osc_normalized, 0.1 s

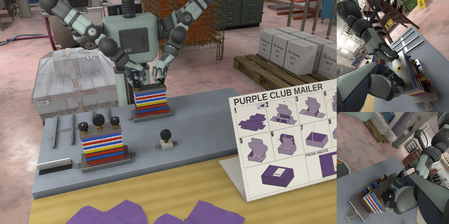R 419 -53 167, 0 0 -100, -11 99 0, 23, tips 8 22 104, 21 57 105, 5 58 105, -9 34 50. L 422 54 166, 0 0 -100, -41 91 0, 23, tips 18 -22 104, 19 -58 105, 4 -56 105, -8 -34 50. Base. Camera 1526 -209 648, -84 22 -49, 28 96 -4

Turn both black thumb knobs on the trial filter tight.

[0.000, 0.000, 0.000, 0.000, 0.000, 0.000, 0.78, 0.000, 0.000, 0.000, 0.000, 0.000, 0.000, 0.000, 0.000, 0.000, 0.000, 0.000, 0.000, 0.000, 0.000, 0.000, 0.000, 0.000, 0.000, 0.79, -0.008, 0.000, -0.006, 0.000, 0.000, 0.000, 0.000, 0.000, 0.000, 0.000, 0.000, 0.000, 0.000, 0.000, 0.000]
